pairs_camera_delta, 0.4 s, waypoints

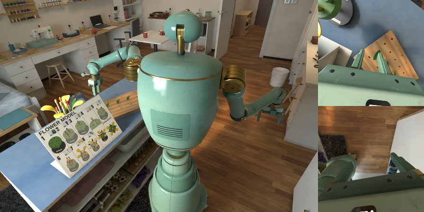R 731 99 1253, 7 82 57, 95 12 -28, 110. L -461 -101 1386, -10 83 55, 30 -50 81, 38. Base. Camera 876, -5 -82 -57

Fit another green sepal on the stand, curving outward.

R: position x=+0 y=+0 z=+0 | L: position x=+50 y=-5 z=+35 rotation rx=+7.5 ry=-28.9 rz=-21.0 | base forward=+0 left=+0 turn_left=+0.0
